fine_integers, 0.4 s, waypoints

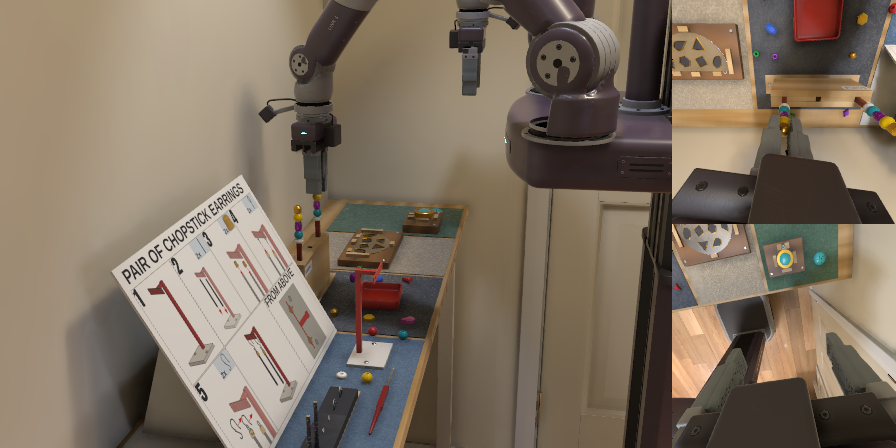R 238 -338 1127, 0 0 -100, 0 -100 0, 94. L 489 4 994, 0 0 -100, 19 98 0, 12. Base. Camera 117 1372 1389, 23 -92 -31, -97 -23 -2
23845,-33787,112736,31369,4,-66,9400,48869,387,99388,-2932,-31274,-46,1173,0,0,0

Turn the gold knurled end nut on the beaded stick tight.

23859,-33785,112734,31365,5,-61,9400,48864,385,99399,-2946,-31263,-54,2673,20,3,0
